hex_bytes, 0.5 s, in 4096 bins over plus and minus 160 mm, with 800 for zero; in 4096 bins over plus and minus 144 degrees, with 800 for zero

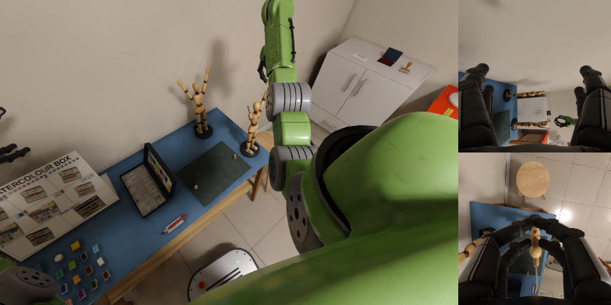R 176 470 694, 12 98 14, 77 0 -64, 0, tips 18 -8 146, 18 6 146, -18 12 146, -18 -12 146. L -616 392 335, 10 19 98, 32 -94 15, 126, tips 19 74 147, 18 -74 146, -18 -74 147, -18 74 147. Base. Head -30 56. Camera 1639, 0 83 56, 100 0 0

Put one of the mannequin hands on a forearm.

89B8058EB8057EA7FAFFF8008008008008008008008008008008008008007FF804800800800000800800800800800800800800800800800800800800800800800
